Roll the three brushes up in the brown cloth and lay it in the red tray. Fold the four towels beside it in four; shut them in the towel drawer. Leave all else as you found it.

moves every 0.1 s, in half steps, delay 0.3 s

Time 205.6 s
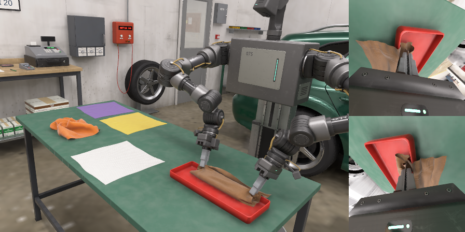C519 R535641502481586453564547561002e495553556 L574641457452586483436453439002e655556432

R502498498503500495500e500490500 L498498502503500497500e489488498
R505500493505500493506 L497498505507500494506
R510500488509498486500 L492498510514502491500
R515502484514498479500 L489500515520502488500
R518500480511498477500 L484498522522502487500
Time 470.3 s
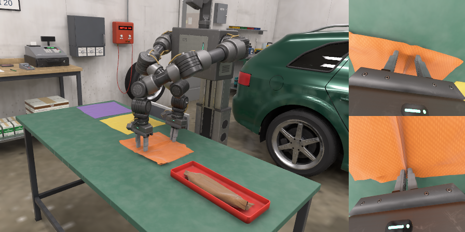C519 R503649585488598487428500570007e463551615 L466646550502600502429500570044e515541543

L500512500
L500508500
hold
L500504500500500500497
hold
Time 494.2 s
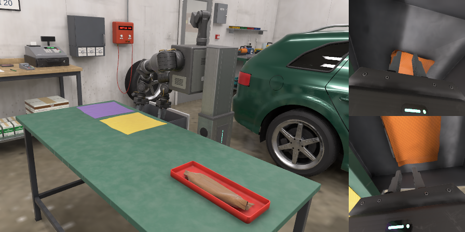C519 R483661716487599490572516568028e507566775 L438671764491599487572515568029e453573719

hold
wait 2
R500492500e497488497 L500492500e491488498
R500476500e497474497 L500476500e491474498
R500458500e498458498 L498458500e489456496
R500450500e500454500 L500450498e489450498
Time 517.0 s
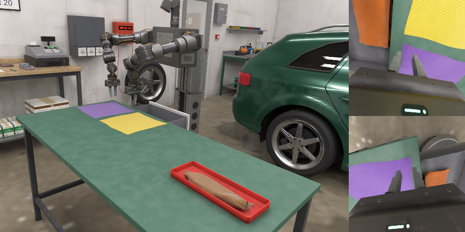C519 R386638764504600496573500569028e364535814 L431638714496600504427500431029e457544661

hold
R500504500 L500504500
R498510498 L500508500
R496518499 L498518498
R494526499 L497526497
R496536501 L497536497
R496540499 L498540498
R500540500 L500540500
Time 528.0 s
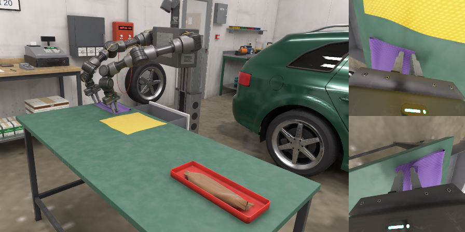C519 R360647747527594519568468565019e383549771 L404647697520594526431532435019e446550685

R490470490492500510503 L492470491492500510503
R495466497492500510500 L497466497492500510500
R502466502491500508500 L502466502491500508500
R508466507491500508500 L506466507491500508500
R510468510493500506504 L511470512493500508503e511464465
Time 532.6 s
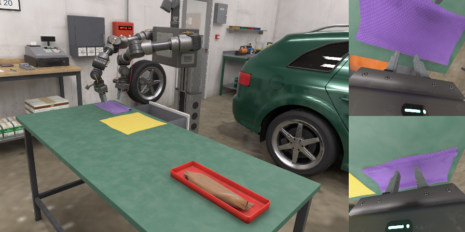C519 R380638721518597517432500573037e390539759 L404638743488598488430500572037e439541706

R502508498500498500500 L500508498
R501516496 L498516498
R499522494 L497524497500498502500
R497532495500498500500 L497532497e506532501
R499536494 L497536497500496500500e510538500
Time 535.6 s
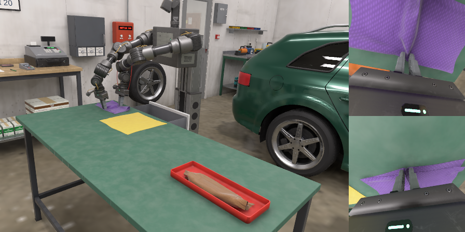C519 R381649718517597517430500571010e399550753 L404649741488598488430500571012e441551706

hold
hold
hold
hold
hold
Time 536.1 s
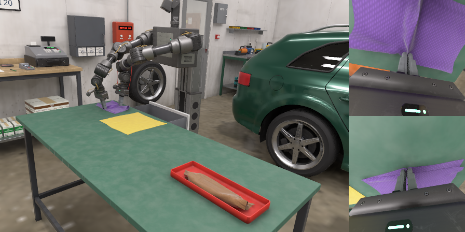C519 R381649718517597517430500571006e399550753 L404649741487598488430500571003e441551705

hold
R500500500500500498497 L500500498
R500494500 L500494498
R498484500 L500484500
R498474500 L502474502
R500460500 L502462502
R502452500 L502454502
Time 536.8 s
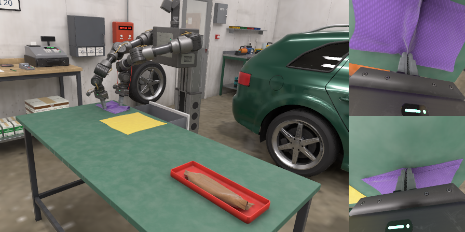C519 R381649718518597517430501571003e398548754 L404649741488598488430500571003e441551705

R500448498500500500506 L500450502
R500450500 L500448500
R500450500 L502448500
R500448500 L502448502e493452495
R500448500 L502450502e493448497
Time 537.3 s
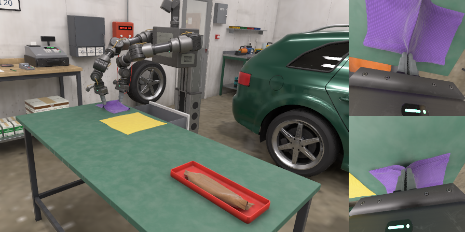C519 R381640718517597517430500571003e394541756 L404640741487598488430500571003e440545703

R500448500 L502450502e494448499
R500450500 L502450500e497456495
R500450498 L502450500e497452497
R500450500 L502450500
R500448500 L500450500
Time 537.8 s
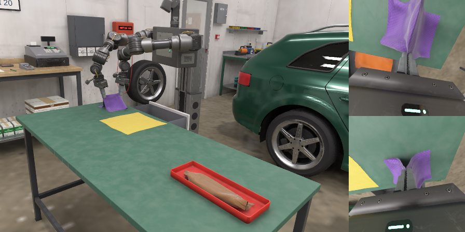C519 R381627718517597517430500571003e389531758 L404627741487598488430500571003e438535701

R500448500 L500448502e500440502
R500450500 L500450500e502428508
R500456500 L502456500
R500466500 L502464500
R500476498e504476499 L502476500
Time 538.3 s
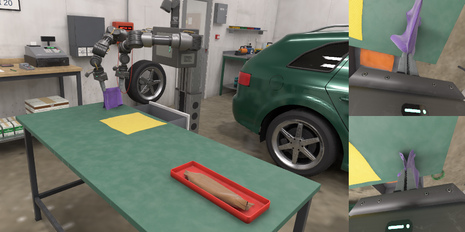C519 R381615718518597517430500571003e387522760 L404615741487598488430500571003e438523701

R500486498e504478499 L500486500
L500494500
R500496500
hold
hold
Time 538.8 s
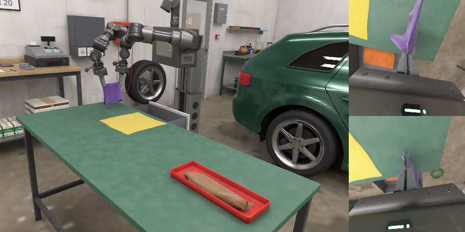C519 R381607718518597517430500571003e387515761 L405607741487598488430500571003e439514701

hold
hold
hold
hold
hold
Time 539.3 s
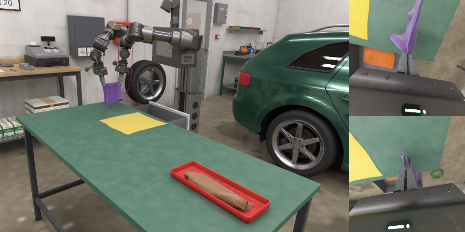C519 R381607718518597517430500571003e387515761 L405607741487598488430500571003e439514701

hold
hold
hold
hold
R500500500
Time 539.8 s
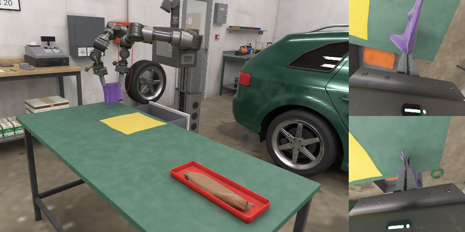C519 R381607718518597517430500571003e387515761 L405607741487598488430500571003e439514701

hold
hold
hold
hold
hold
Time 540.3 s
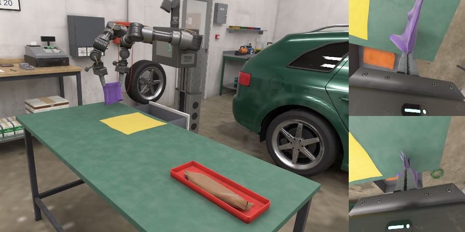C519 R381607718518597517430500571003e387515761 L405607741487598488430500571003e439514701

hold
hold
hold
hold
R500500502500504502500 L506498499500504500500
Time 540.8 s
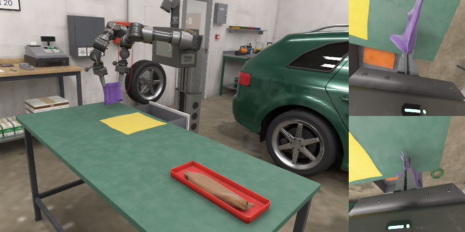C519 R381607718518597517430500571003e387515761 L405607741487598488430500571003e439514701

R503500503500508502500 L512500497500510500500
R506500509500518502500 L519500494500518500500
R507500515498526502500 L527502490500524502500
R511502520498532502500 L534502488498532502500
R513502522498534502500 L538502488498536502500
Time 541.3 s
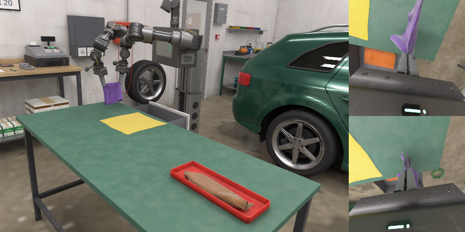C519 R381607718517597517432500573003e387515762 L405607741487598488432500573003e439514700

R517502523498536502500 L538502488498536502500
R517502523498536502500 L536502486498536502500
R519502522498536502500e473502545 L536504486498536502500
R522504524498536502500e473496547 L536504486500536502500
R524504524498536502500e478498542 L536504486500536502500
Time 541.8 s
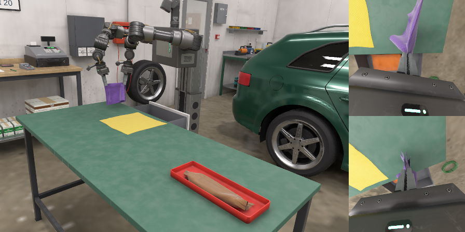C519 R384608723519598510455499589003e378516774 L414608738482598491455500589003e441512691

R524504526498536502500 L536502486498536500500
R526502525500536502500 L534502487498536500500
R528504527500538502500 L532504487500536502500
R530504526502538502500 L534504487502536502500
R532504526502536502500 L534504487504536499500
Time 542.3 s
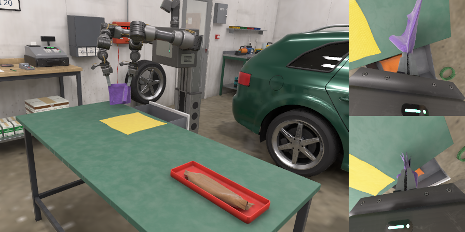C519 R389609728519598504481500598003e373517782 L422609735478598496481500598003e443512685

R537504527504536501500 L534504487502538500500e518504459
R539506530504536501500 L532504487504536499500e520506459
R541504530504536501500 L530504487502536500500e521504457
R542506532502536502500 L530506489504536501500e523510456
R544508531504536499500 L530506489504538501500e524514458
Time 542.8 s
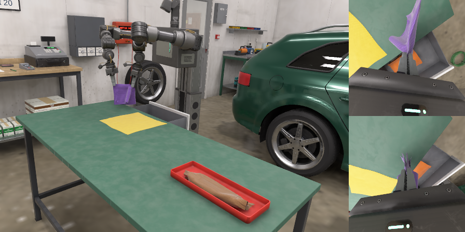C519 R397610735518598499515498599003e369521791 L430610731477597505515498599003e448513673

R546508531504538499500 L530506489504536499500
R546510531504538501500 L531508491502536500500
R548512533502536502500 L531512493502536500500
R552518534502534502500 L532520497502534502500
R557528535500532502500 L532530497500532502500
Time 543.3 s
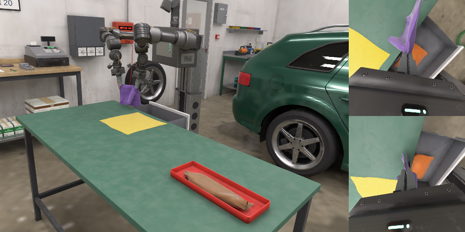C519 R407611742517599497541496591003e368524795 L437611729480597514541496591003e452515665

R556538531500532502500 L531540500500532502500
R549546526498530502500e512540479 L527548500498530502500
R532550518497522505500 L519554502495522505500
R517554511492512510500 L511556504491512508500
R506558507488504513500 L505558505488504511500
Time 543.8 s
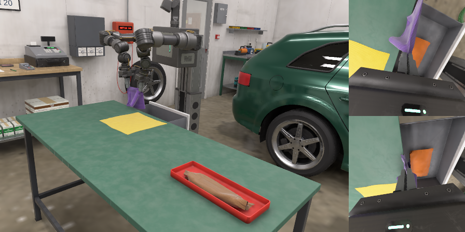C519 R421618750513599493567496574003e369533793 L445618728484597520567496574003e457525658

R501564506488500513500 L503562503488500513500
R500570502488500513500 L502568502487500515500e485562536
R500572500486500513500 L502572500486500513500e489566535
R500574500486500513500 L500574498488500513500e495566534
R498570500488500513500e516576527 L500568498490500510500e504564526
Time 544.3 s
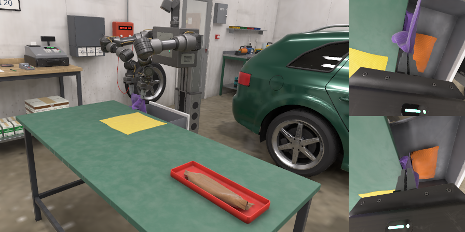C519 R424630753506599486572506569003e371543792 L447631729479597515573505569003e454537662

R498554500492500510500e516562525 L500552498492500510500
R498534500495500507500 L500534500493500506500
R498516500 L500518498
L502506500
hold
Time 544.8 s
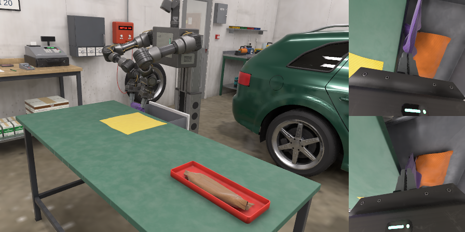C519 R424648753496597477571520568003e375562797 L447648728468595506571519567003e454553669

R500500500
hold
hold
hold
hold
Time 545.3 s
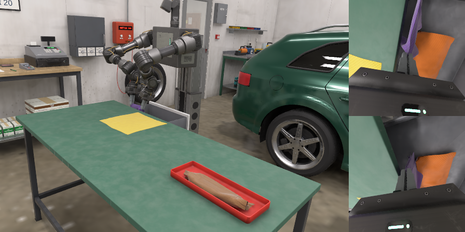C519 R424649753495597476571521567003e375563798 L447649728468595505571521567003e454554670

hold
hold
hold
hold
hold
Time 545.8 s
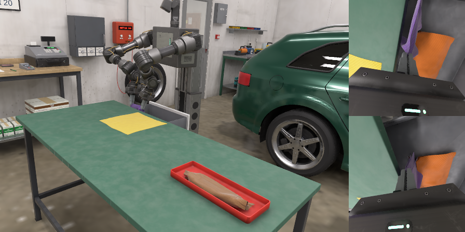C519 R424649753495597476571521567003e375563798 L447649728468595505571521567003e454554670

hold
hold
hold
hold
hold
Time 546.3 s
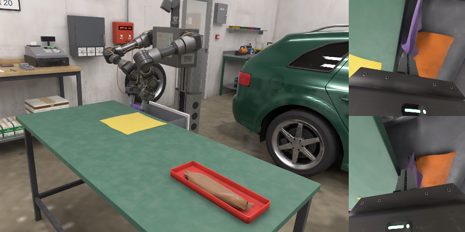C519 R424649753495597476571521567003e375563798 L447649728468595505571521567003e454554670

hold
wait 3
R497510497497500503500 L497510497497500505500e508520498
R497520497495500505500 L497520497495500505500e514534499
R505520505 L505522503e517544502
R516512517 L518514517e509538512
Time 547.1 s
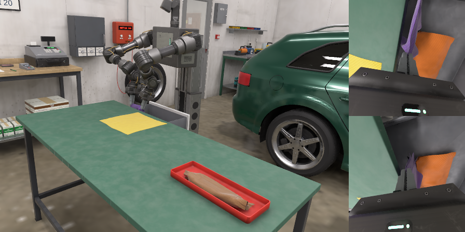C519 R424650752494597476571521567003e375563798 L446649728467594504571521567003e454555670

R531508532502500498500 L533508530502500500500e499530525
R542506542505500495500 L543506540505500497500
R549510549509500492500 L549510547509500492500
R549516549510500490500 L551518548510500488500
R549526545514500487500 L549526545513500485500
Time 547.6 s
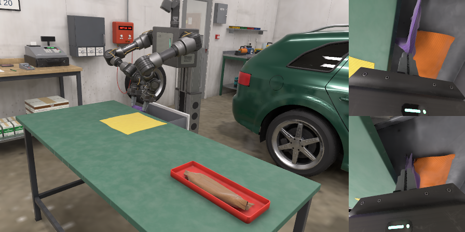C519 R427653756494597475571522567003e377567799 L450653732466594504571523567003e456562672

R541530538515500484500 L543530538515500484500
R526522525512500487500 L525520523510500490500
L512508510505500495500
hold
R500500500
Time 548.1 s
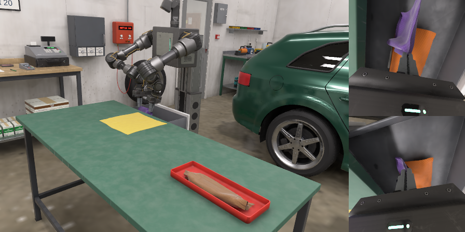C519 R439658766503599484572509569003e380573801 L462658742476596513572508569003e459570675

L500500500
hold
hold
hold
hold
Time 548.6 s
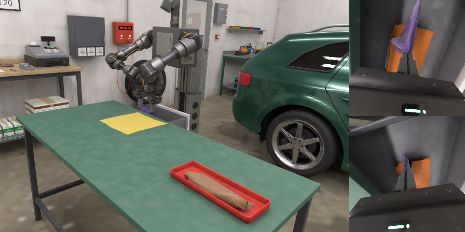C519 R439659767505599485572507569003e380574802 L462659743477596514572507569003e460571674

R503504503502500500500 L505504503502500498500
R508508509503500497500 L510508508503500495500
R518518517509500492500 L518518517509500492500
R526526525512500487500 L525526523512500489500
R531534530515500484500 L531532528515500484500
R531536532515500484500 L533536530515502484500
R531538530515500484500 L531540530515502484500
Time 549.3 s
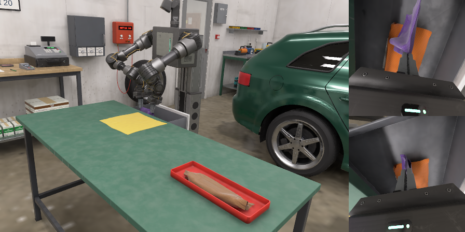C519 R441660769507599488572503569003e380575802 L464660745480597517572503569003e462573674

R531542530515500484500e513524512 L533542530515500484500
R531542528513500485500e514524507 L531542528515500484500e540540497
R529544529514500487500 L530544526514500487500e549548498
R526544527512500487500 L528546525512500487500e547546502
R526546525512500487500 L528546525512500489500e537538508
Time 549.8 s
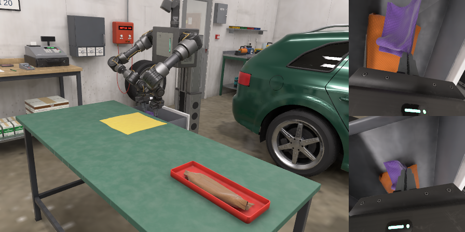C519 R448669776520598500572486568003e384581806 L471669752492596528572486568003e470581671

R524542524510500490500 L524542524510500490500e525528513
R524536524509500492500 L523536522509500492500
R518526519505500495500 L518524517507500492500
R513516514503500497500 L515516511
L508506507
